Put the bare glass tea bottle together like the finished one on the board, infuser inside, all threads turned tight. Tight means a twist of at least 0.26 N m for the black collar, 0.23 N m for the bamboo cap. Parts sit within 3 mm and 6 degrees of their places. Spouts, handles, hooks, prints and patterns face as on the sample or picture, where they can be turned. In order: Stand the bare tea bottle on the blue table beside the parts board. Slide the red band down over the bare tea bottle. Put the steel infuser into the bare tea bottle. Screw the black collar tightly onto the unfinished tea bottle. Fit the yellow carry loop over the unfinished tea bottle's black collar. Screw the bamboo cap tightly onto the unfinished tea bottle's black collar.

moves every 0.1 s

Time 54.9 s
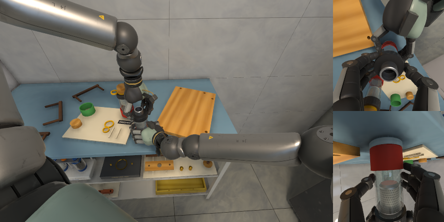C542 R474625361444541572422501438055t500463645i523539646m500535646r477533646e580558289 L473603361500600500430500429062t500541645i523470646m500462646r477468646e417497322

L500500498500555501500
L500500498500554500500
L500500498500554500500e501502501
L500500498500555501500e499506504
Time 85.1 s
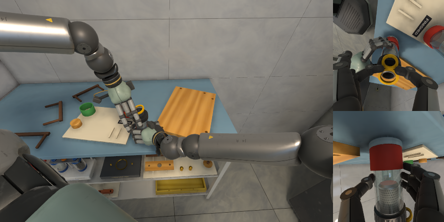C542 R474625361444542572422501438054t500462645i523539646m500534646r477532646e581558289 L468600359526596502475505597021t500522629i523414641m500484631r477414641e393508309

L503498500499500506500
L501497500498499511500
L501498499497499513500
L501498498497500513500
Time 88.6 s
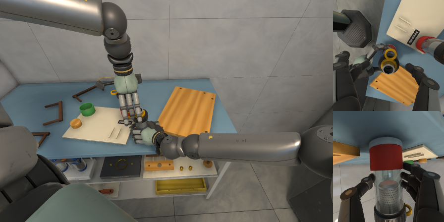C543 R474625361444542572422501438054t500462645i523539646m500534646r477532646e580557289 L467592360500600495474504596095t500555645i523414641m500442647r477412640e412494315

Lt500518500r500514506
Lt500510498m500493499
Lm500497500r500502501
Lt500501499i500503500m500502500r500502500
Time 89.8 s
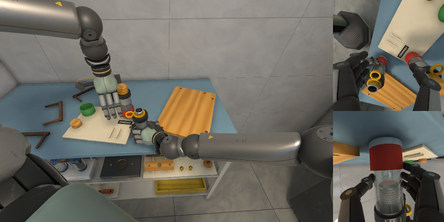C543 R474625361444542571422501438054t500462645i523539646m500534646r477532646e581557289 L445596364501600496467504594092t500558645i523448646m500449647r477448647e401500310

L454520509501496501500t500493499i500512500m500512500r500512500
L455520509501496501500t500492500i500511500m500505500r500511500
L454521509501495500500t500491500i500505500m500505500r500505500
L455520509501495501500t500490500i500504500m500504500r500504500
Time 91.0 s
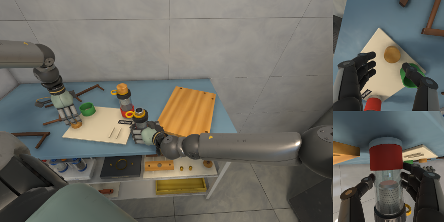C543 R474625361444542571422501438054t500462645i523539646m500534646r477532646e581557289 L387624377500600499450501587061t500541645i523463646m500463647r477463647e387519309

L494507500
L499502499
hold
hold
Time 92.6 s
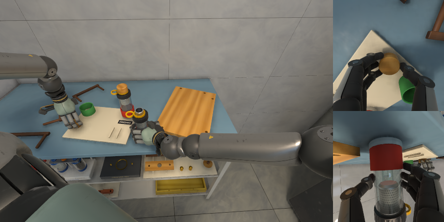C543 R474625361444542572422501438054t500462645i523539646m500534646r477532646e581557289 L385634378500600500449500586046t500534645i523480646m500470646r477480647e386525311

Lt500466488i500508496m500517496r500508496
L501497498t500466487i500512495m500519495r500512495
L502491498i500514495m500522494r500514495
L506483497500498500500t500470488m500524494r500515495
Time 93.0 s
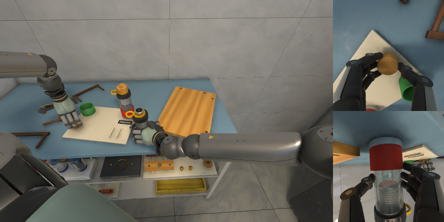C543 R474625361444542572422501438054t500462645i523539646m500534646r477532646e581557289 L386633378500600500449500586043t500529644i523479646m500468647r477479646e386524310

L519476495500486500500
L533473492500472500500r500514495
L544472490500463500500
L550472489500459500500e501496499
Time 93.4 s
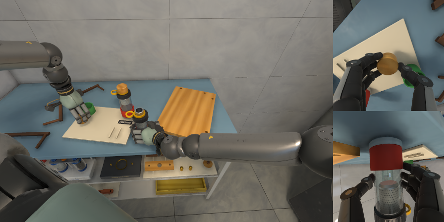C542 R474625361444542572422501438054t500462645i523539646m500534646r477532646e581557289 L401621375499600500417499556043t500529644i523479646m500468647r477479646e385521307

L552472489500458500500e507487502
L553472489500457499500e514479505
L553472488500457499500e517478507
L552473488500458499500e518479508
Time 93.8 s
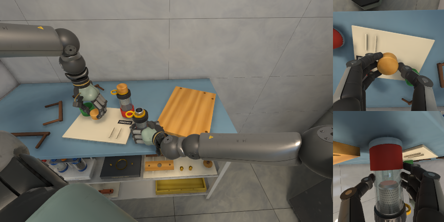C543 R474625361444542572422501438054t500462645i523539646m500534646r477532646e581557289 L424609371499600500400499496043t500529644i523479646m500468647r477479646e389513308

L551473489500458499500e518482509
L551473489500458499500e523478509
L552472489500457499500e526477509
L553471488500457499500e526481510
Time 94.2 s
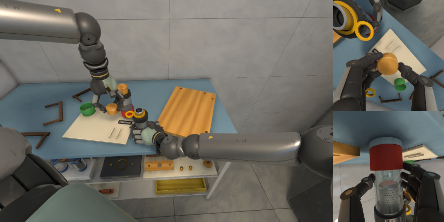C543 R474625361444542572422501438054t500462645i523539646m500534646r477532646e581557289 L443599367498600500417499444043t500529644i523479646m500468647r477479646e399503312

L553472488500457499500e525485511
L551473489500458499500e526485511
L549476490500458498500e527486510
L544481491500462499500e526489509
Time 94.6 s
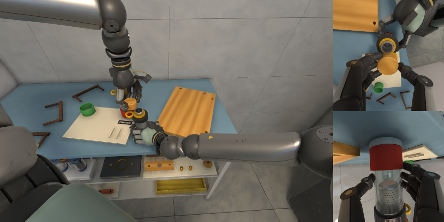C543 R474625361444542572422501438054t500462645i523539646m500534646r477532646e580558289 L468587362499600500473500404043t500529644i523479646m500468647r477479646e410496316

L528495494500476499500e517498510
L513507497500490499500e505507511
L503507498e499508508
hold
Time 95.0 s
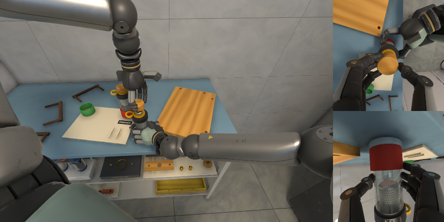C543 R474625361444542572422501438054t500462645i523539646m500534646r477532646e580558289 L473589361499600499488499401043t500529644i523479646m500468647r477479646e414497319

hold
hold
L501499499
L501501499501500500500
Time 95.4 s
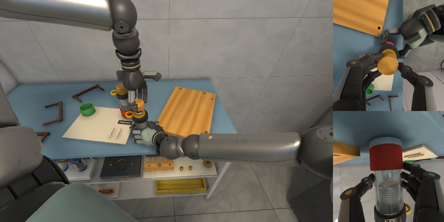C542 R474625361444542571422501438054t500462645i523539646m500534646r477532646e580558289 L473589362499600500488500401043t500529644i523479646m500468647r477479646e414497319

L500503498
L500503498501500499500
L500503498501500499500
L500503498
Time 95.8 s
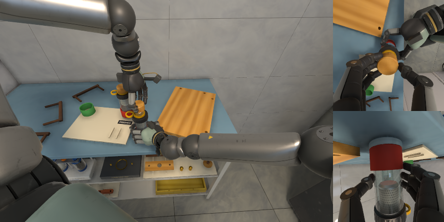C543 R474625361444542572422501438054t500462645i523539646m500534646r477532646e580558289 L473591361500600501488501401043t500529644i523479646m500468647r477479646e413498320

L500504498
L500505498m500525493
L500505498
L500505499
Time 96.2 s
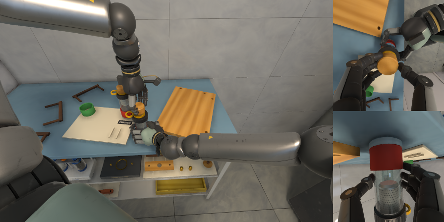C543 R474625361444542572422501438054t500462645i523539646m500534646r477532646e580558289 L473593361500600501488501401043t500529644i523479646m500469647r477479646e413499320

L501505499
L501504499
L501504499
R500499499500500500500 L500499498
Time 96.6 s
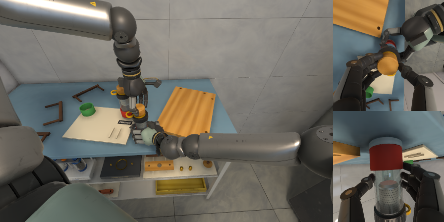C542 R474626361444542572422501438054t500462645i523539646m500534646r477532646e580558290 L473595361500600501488501401042t500529644i523479646m500469646r477479646e413500321

R500499499 L500498499
hold
hold
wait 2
L500499499501512500500
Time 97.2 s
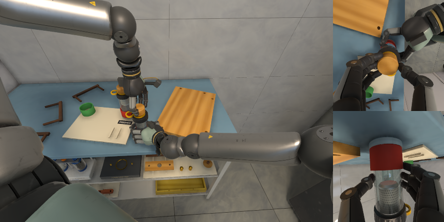C543 R474625361444542571422501438054t500462645i523539646m500534646r477532646e580557289 L473595361500600501488501401042t500529644i523479646m500469646r477479646e413500321

L500500499501527500500
L500500499500540500500
L500500499500549501500
L500500499500554501500
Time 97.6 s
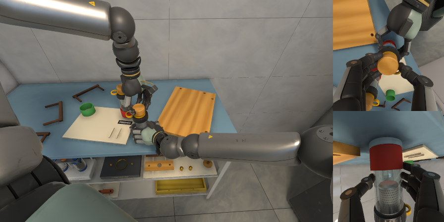C542 R474625361444542571421501438054t500462645i523539646m500534646r477532646e580557289 L473595361501600501437501422042t500529644i523479646m500469646r477479646e413498320

L500500499500554500500i500513496m500525492r500512496
L500500499500555500500
L500500499500554500500
L501500499500555501500e504499502
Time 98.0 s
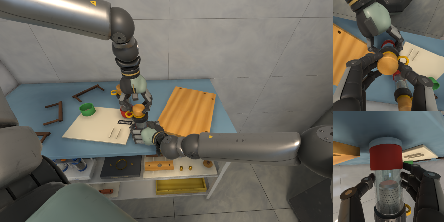C542 R474625361444542571422501438054t500462645i523539646m500534646r477532646e580557289 L473595362502600499400502493042t500529644i523479646m500469646r477479646e415495318

L501500499501554501500e502503504
L500500499501554500500
L500500499500554500500e503502504
L501500499500554501500
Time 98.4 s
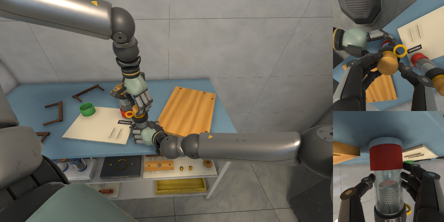C543 R474625361444542571422501438054t500462645i523539646m500534646r477532646e580557289 L473595362501600499420502560042t500529644i523479646m500469646r477479646e416495319

L501500499500555501500e506499503
L501500498500556501500e502503504
L501500498500555500500
L500500498501553500500e501503504
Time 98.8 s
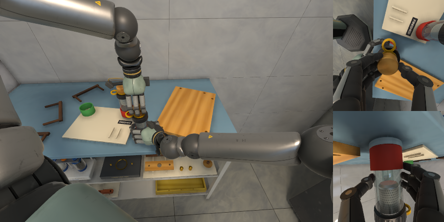C542 R474625361444542571422501438054t500462645i523539646m500534646r477532646e580557289 L473595362500600498490502599042t500529644i523479646m500469646r477479646e417495319

L500500498501554500500e501503504
L500500498500555501500e503500502
L500500498501555501500e502502503
L501500498501555500500
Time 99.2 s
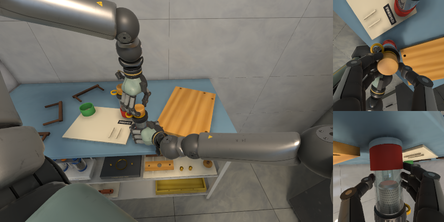C542 R474625361444542571422501438054t500462645i523539646m500534646r477532646e580557289 L473595362498600499573502568042t500529644i523479646m500469646r477479646e417496320

L500500498500554500500e504496499
L499500498500555501500e500502502
L500500498501555501500
L500500498501554500500e500499499
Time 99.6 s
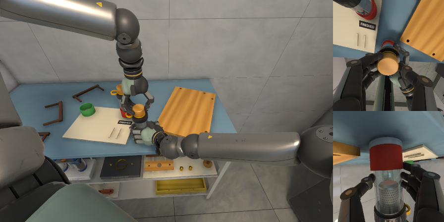C542 R474626361444542571421501438054t500462645i523539646m500534646r477532646e580557289 L474595362498600500600502493042t500529644i523479646m500469646r477479646e417495320

L499500498500554500500e498502501
L499500498500555500500e497505502
L499500499500554500500
L500499499500546501500e502497499
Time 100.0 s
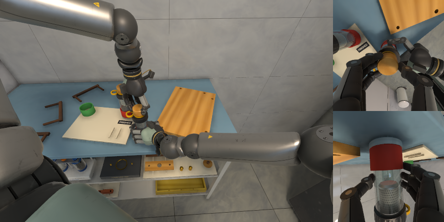C542 R474625361444542571421501438054t500462645i523539646m500534646r477532646e580557289 L473595361499600501564501423042t500529644i523479646m500469646r477479646e416495319

L500500499501537501500t500477493i500509498m500519495r500509498
L500500499500521500500t500492498i500503499m500507499r500503499
L500499499500506500500t500501500i500499500m500500501r500499500
L500500499500498500500m500499500
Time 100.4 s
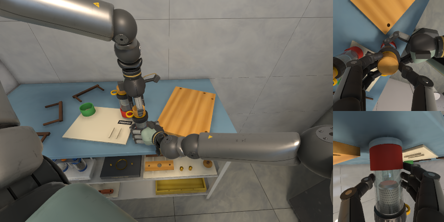C542 R474626361444542571421501438054t500462645i523539646m500534646r477532646e580558289 L473595361499600501534501406045t500530645i523478646m500468647r477478646e417494319

L500500499500496500500i500499500r500499500
L500499499500494500500t500500499i500499500m500499500r500499500
L500499499500490500500t500502500i500496500m500497500r500497500
L500499499500473499500t500506500i500489500m500493500r500490500
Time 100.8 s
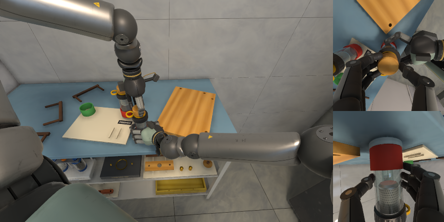C542 R474626361444542571422501438054t500462645i523539646m500534646r477532646e580557289 L473595361499600501543501410048t500532644i523477646m500467647r477477646e416495319

L500499500500455499500t500509500i500483500m500493500r500484500
L500499500500447499500i500487501m500496500r500488501
L500498499500446499500t500503501i500494501m500499500r500494501
L499498498499446499500m500501500e496510506
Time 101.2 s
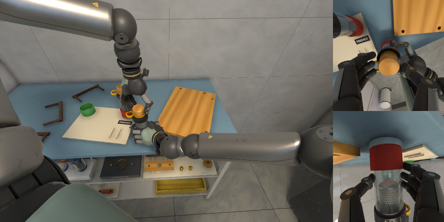C543 R474626361444542571422501438054t500462645i523539646m500534646r477532646e580557289 L473595362500600500588500452061t500539644i523463646m500461647r477464646e415497320

L500499498499445500500t500498501i500501500m500502500
L500499498500445500500m500503500
L501499498501446500500t500499500m500502500
L501499497500445500500e497509506
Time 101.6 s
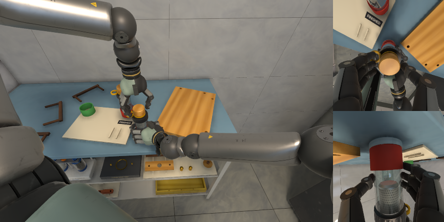C543 R474626361444542571422501438054t500462645i523539646m500534646r477532646e580557289 L473595361500600500591500541058t500538645i523463647m500463647r477464647e413500322

L501499498500445499500
L501499499500445500500e502500501
L501499498500446500500
L501499498500446500500
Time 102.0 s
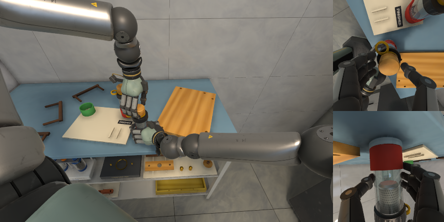C543 R474625361444542571422501438054t500462645i523539646m500534646r477532646e580557289 L473595361500600500531500595057t500538645i523463647m500463647r477464647e412502322

L501499498500446499500
L501499499500445500500e503498501
L501499499500446500500e505494499
L501499499500446500500
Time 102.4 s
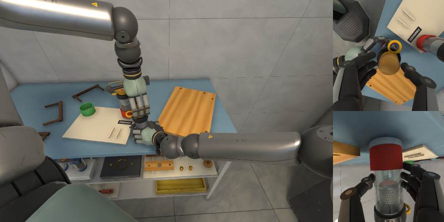C543 R474625361444542571422501438054t500462645i523539646m500534646r477532646e580557289 L474595361500600500462500592057t500538645i523463647m500463647r477464647e413501322

L501499498500445499500
L501499499500445499500e501501502
L500499499500446500500e504497500
L501499499500446500500
